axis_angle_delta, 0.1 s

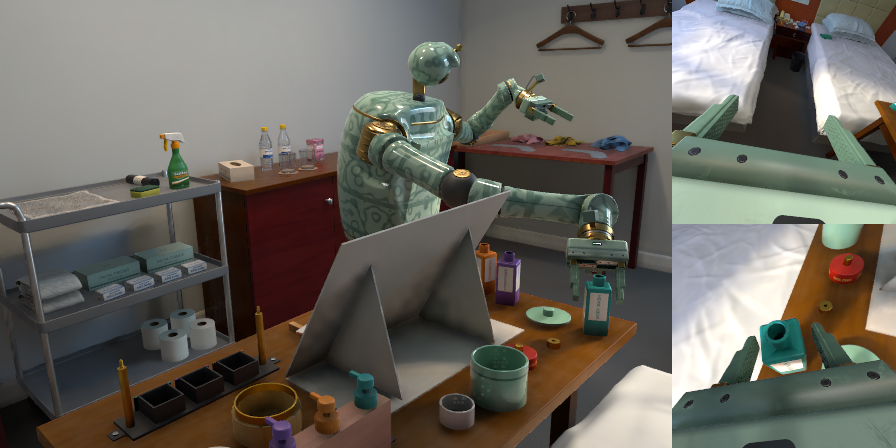R 702 -486 79, 18 -78 -60, -97 -23 1, 68. L 458 349 333, 88 -26 -40, -28 -96 0, 110. Base. Camera 827 -1645 534, -51 82 -27, 86 52 -4

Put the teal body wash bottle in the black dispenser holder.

right position: 0.0 0.0 0.0; rotation: -0.25 -0.65 0.72 0.1
left position: 0.0 0.0 0.0
base: 0.0 0.0 0.0
